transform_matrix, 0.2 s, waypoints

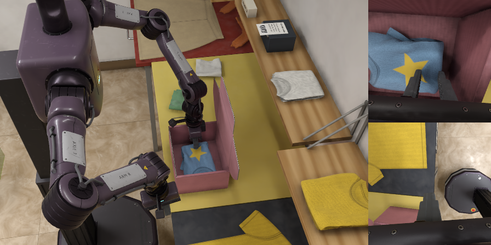R 301 -336 237, 17 0 -99, -98 -10 -17, 0. L 460 64 62, 5 -6 -100, 3 100 -5, 30. Base. Camera 272 -982 1397, 9 65 -75, 99 -14 -1
right matrix: 0.097 -0.981 0.169 0.301 -0.995 -0.099 -0.001 -0.336 0.018 -0.168 -0.986 0.237; gripper: 0.000
left matrix: -0.998 0.030 0.052 0.460 0.027 0.998 -0.055 0.064 -0.053 -0.054 -0.997 0.062; gripper: 0.030
base: 0.000 0.000 0.000

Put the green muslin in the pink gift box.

right matrix: 0.097 -0.981 0.169 0.301 -0.995 -0.099 -0.002 -0.336 0.019 -0.168 -0.986 0.237
left matrix: -0.998 0.031 0.059 0.460 0.027 0.998 -0.056 0.064 -0.061 -0.054 -0.997 0.067
